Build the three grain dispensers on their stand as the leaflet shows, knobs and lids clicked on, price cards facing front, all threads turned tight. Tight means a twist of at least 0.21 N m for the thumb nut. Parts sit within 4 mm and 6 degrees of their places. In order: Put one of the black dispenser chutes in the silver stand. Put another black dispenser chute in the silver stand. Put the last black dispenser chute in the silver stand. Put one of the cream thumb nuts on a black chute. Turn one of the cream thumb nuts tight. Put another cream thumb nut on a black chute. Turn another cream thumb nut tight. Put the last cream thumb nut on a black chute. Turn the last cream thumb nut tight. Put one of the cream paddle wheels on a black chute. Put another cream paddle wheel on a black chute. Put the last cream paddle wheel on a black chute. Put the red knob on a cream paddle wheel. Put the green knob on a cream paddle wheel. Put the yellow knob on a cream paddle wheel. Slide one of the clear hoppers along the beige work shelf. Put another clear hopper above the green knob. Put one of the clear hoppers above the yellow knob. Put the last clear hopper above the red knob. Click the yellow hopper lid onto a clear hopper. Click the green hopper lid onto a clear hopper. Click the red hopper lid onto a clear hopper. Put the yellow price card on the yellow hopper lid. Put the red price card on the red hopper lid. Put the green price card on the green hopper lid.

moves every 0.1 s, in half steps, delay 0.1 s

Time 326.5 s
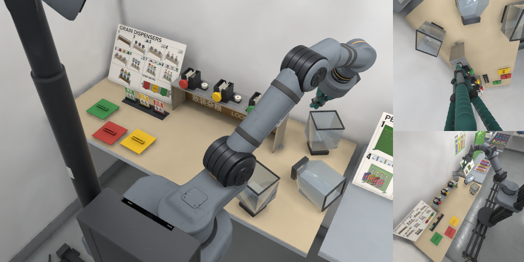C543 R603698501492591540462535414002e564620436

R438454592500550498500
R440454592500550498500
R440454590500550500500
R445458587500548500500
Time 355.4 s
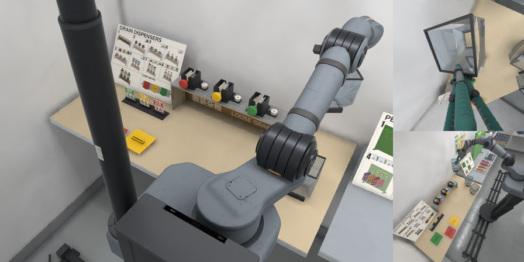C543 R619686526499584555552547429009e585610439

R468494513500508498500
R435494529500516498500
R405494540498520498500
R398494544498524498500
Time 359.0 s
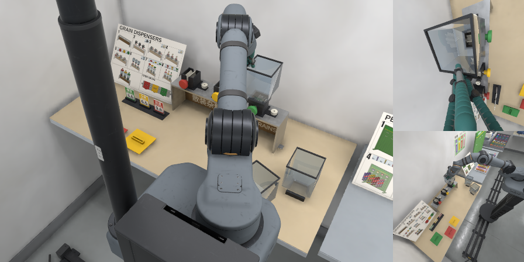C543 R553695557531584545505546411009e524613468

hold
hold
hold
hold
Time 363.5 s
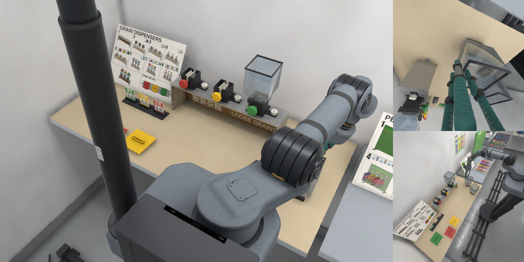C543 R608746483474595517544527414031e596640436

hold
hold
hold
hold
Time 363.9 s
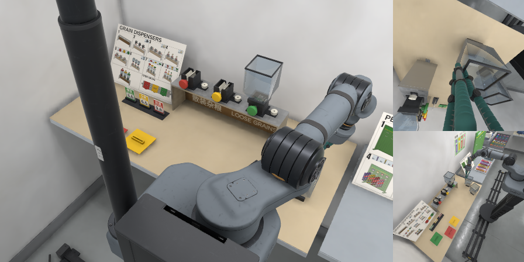C543 R608746483475595517544527414011e596639436

hold
hold
hold
hold
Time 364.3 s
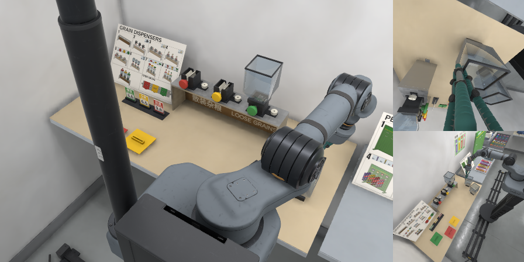C543 R608746483474595516544527414009e596639436

hold
R502500502502500500500
R504500503
hold
R502502502
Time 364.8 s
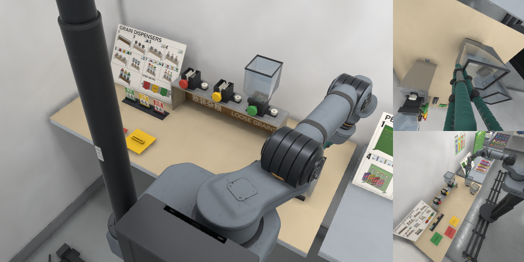C543 R608746483474595516543527414009e596640436

hold
hold
R500466502502510498500
R502430502502522498500
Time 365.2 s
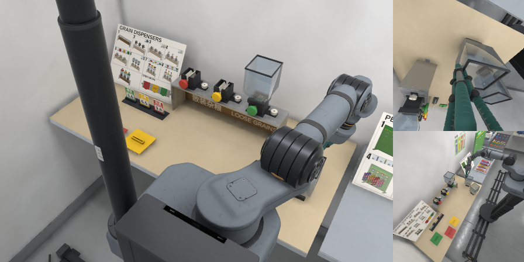C543 R608744484475595518541527413009e596636436

R500412498498536502500e497412481
R498420498497544504500
R498452500497530504500
R498484500
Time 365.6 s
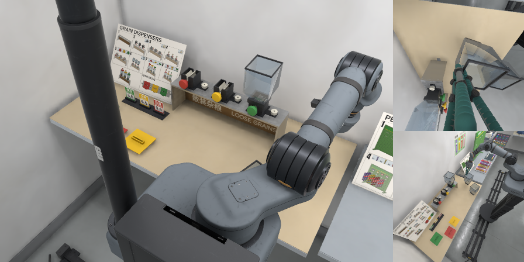C543 R608729483481595524518528406009e595621432

hold
R502500500500500500500
hold
hold
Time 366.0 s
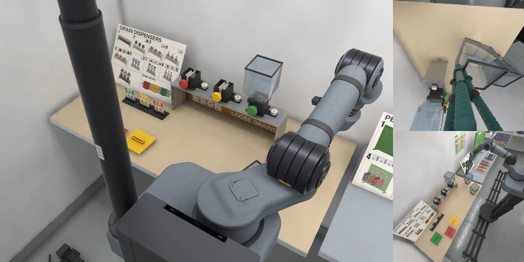C543 R608728484480595524516527405009e595619432

hold
hold
B500502500
R498498500500500502500 B500507500
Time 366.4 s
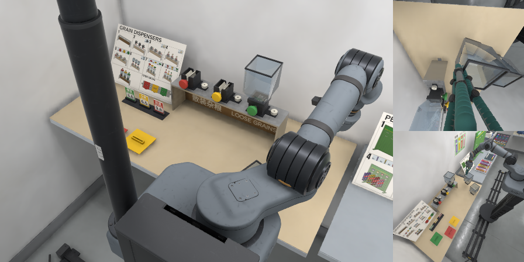C543 R608728484480595524516527405009e595619432

R498498500 B500516500
B500525500
B500534499
B500542499
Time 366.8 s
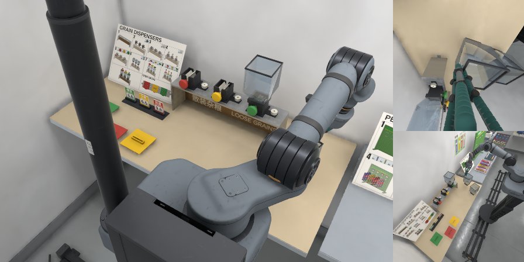C543 R602728488480595524516527405009e590619435

B500548500
B500554500
B500559499
B499563499
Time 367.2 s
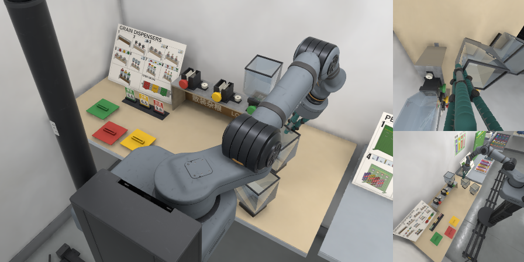C543 R581728502480595524516527405009e567619450

B499566499
B500568499
B500569499
B500568499
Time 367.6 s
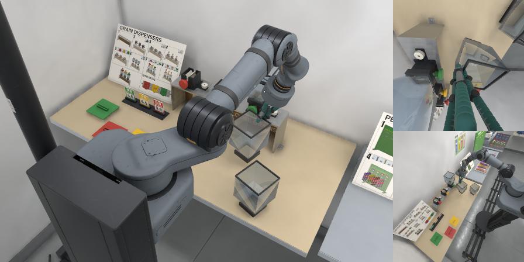C543 R556728518480595524516527405009e542619466

B499567499
B499566499
B500563499
B499558500
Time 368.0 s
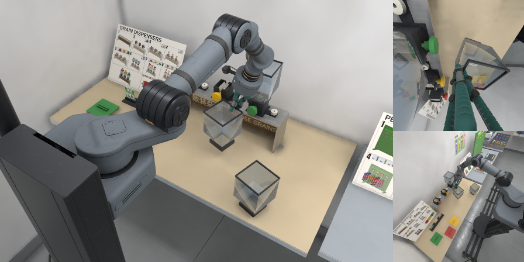C543 R535728532480595524515527405009e524619478

B499552500
B500545499
B500539499
B500532500
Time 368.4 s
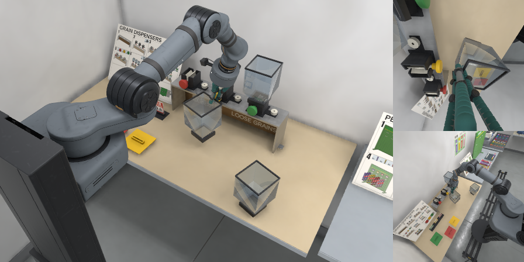C543 R516728544480595524515527405009e504619491

B499523500
B499514500
B501506500
hold
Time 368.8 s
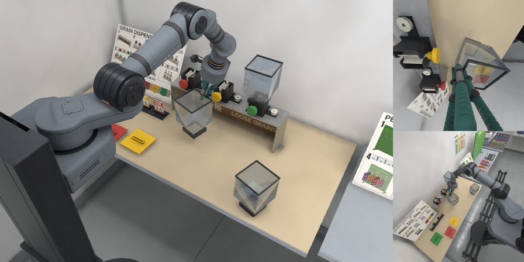C543 R508728549480595524515527405009e495619497

hold
hold
hold
hold
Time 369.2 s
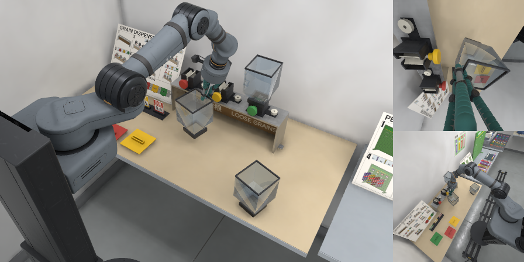C543 R509728548480595524515527405009e495619497

hold
hold
hold
hold
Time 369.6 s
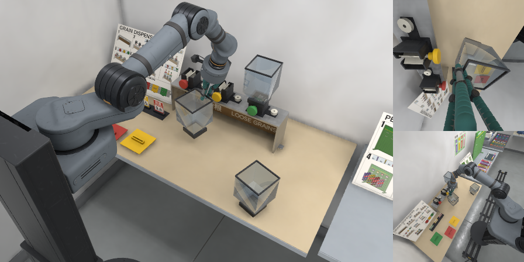C543 R509728549480595524515527405009e495619497

R500464500500518502500
R502428500500536502500
R502400498498548502500
R500390498498554502500
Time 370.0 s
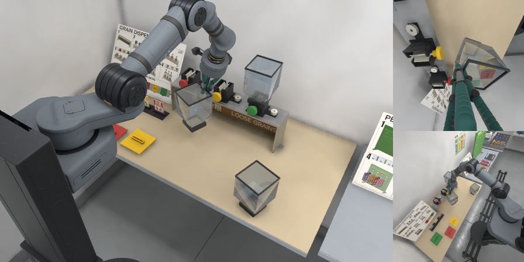C543 R510718549485595528497528404009e494612495

R507392505498556502500
R519398511497556504500
R536410519497552504500
R554424530498552502500
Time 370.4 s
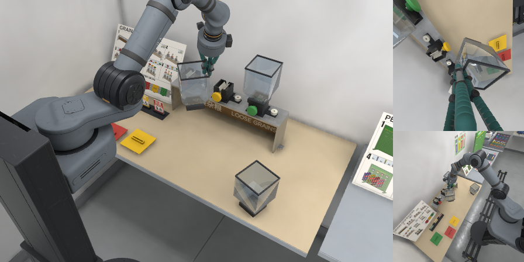C543 R513695550496595532458527413009e486593489

R573446539498552500500
R584464545500554500500
R588482547500552498500
R582492545500548498500
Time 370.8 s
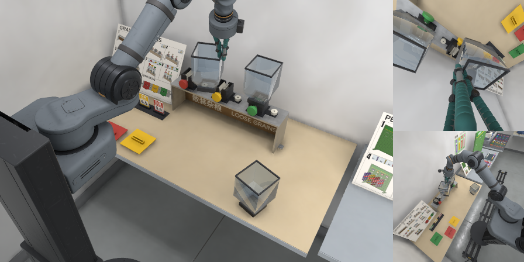C543 R529685558507595530427525436009e485594494

R564510534502540498500
R545522523502530498500
R525516512502516498500
R508504503502506498500
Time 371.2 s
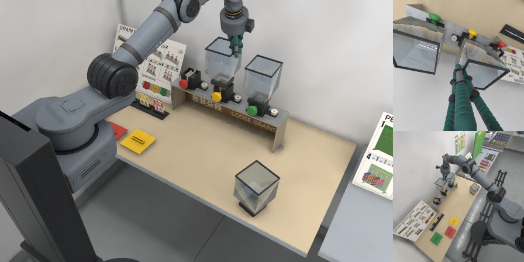C543 R541687565515595527413525458009e489609502

hold
hold
hold
hold
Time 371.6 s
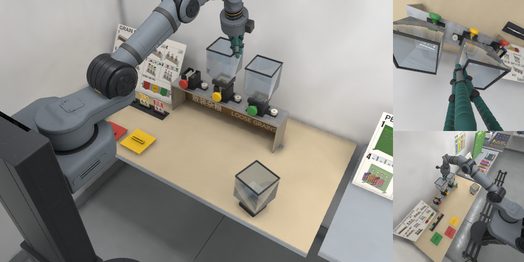C543 R541687565516595527413527459009e489609502

hold
hold
hold
hold
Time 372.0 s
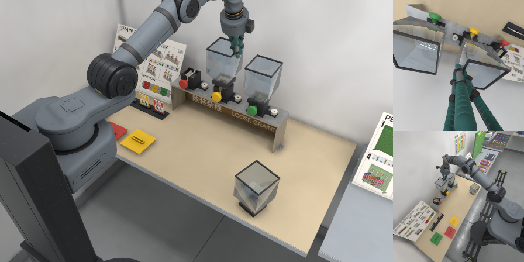C543 R541687565516595527413526459009e489609502

R498498500
R498496500
hold
hold
hold
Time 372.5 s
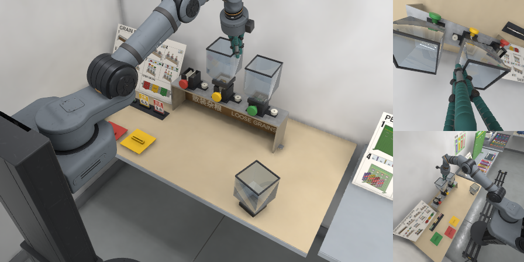C543 R541687565516595527413526459009e489609502

R502504498502500502500
R505510495
R505516495502500502500
R500516498502500502500
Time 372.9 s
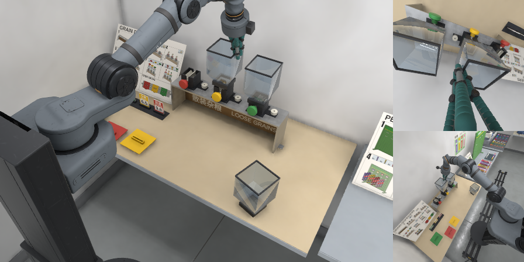C543 R542689564515595528412526459009e490609502

R498516500
R498516500
R498516500
R500514500
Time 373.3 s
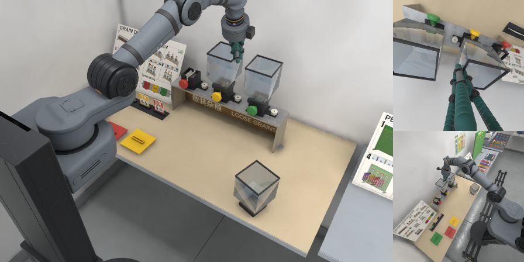C543 R542693564515595528412526460009e490611502

R500508500
hold
hold
R498502500500500500519
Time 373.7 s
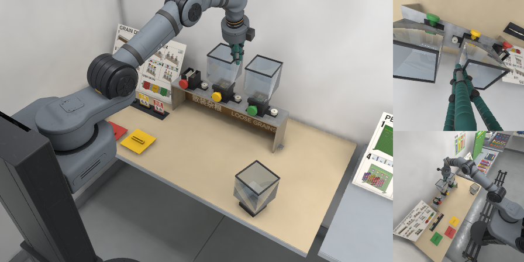C543 R542695564515595528412526460009e491612502

hold
hold
R500502500
hold
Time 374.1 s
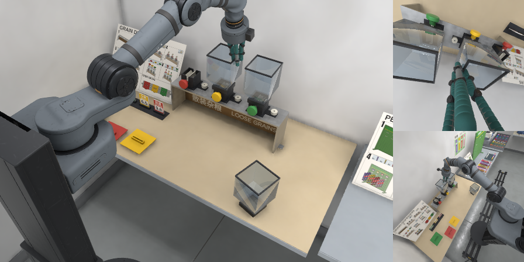C543 R542695564515595528412526459024e490611502

hold
hold
hold
R495468491
R491438480
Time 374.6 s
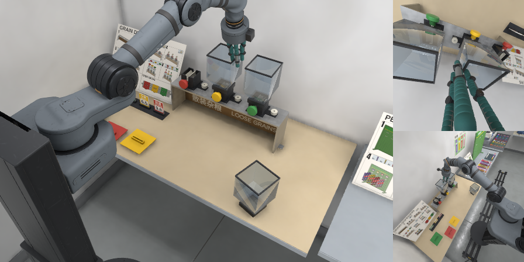C543 R541694564515595528412526459028e491611502

R489436466500498500500
R488458456500492500503
R490490442500470502503
R492516430498450502500
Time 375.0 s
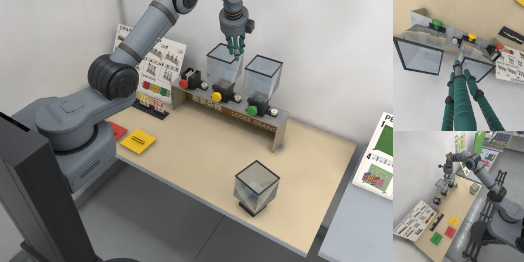C543 R539683554512595530417526451031e489597493

R494528420500436500500
R490532416500430500500
R489536413500428502500e546510438
R488536415500428502500
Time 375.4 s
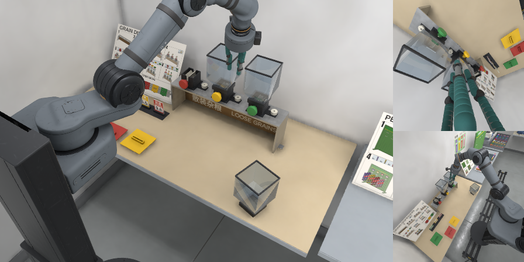C543 R537689539500595532446527420031e494594483

R493538414500428502500
R493538414502428502500
R492538416502428502500
R495538414500428500500
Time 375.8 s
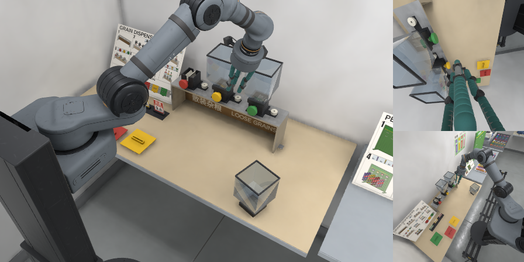C543 R535697520484595527495527404031e503598472

R501540415500430500500
R504544418500430500500
R510546419500428500500
R514548421500428500500
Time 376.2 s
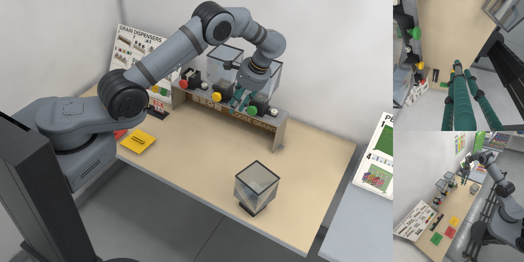C543 R535707501472595515546527415031e510606466

R522552422500428500500
R525554427500428500500
R528554431500430500500
R530556432500430500500
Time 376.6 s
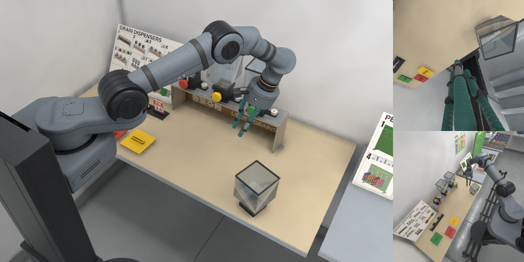C543 R540718484468595499583527451031e516618464

R532558436500430500500
R531558442502432498500
R523556457502442498500
R514550472500454498500
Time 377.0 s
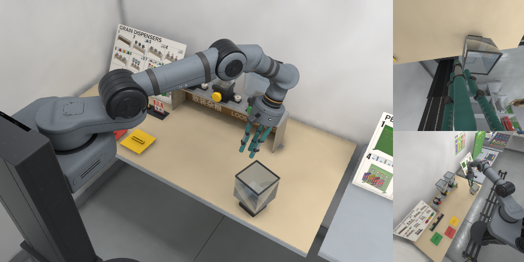C543 R546731471472595484596528499031e519630463

R508530487498474498500
hold
hold
R500500500500500500500
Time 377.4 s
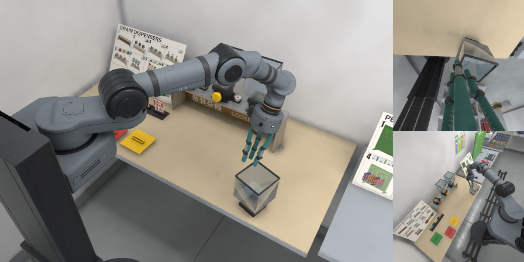C543 R547736468476595479595528514031e519635464

R500500500
hold
hold
R493522495
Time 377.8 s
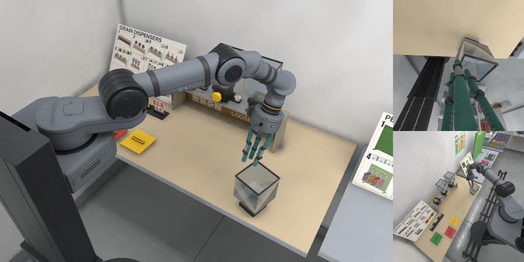C543 R547736468476595479595528514031e519635464

R485544490500500498500
R486550488
R491542491
R495526495
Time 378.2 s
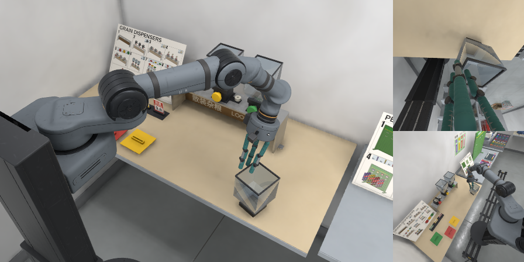C543 R545744466476595479595527514031e519638463

R498508498
hold
R500500500502500500469
hold
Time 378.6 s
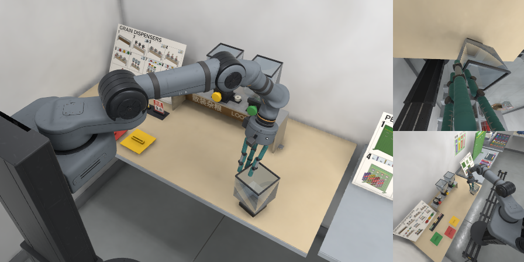C543 R544747466476595480595527515031e519640463

R500500500500500500500
hold
hold
hold
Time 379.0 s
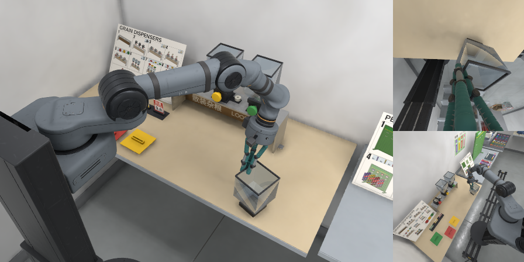C543 R544747466476595480595527515010e520640463

hold
hold
hold
hold
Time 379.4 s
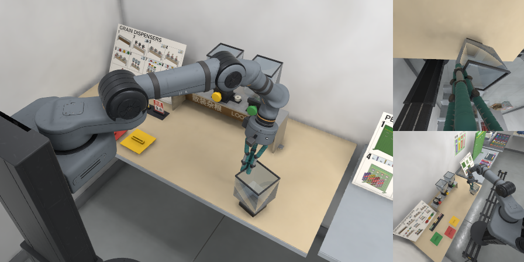C543 R544747466477595479595526514009e519639463

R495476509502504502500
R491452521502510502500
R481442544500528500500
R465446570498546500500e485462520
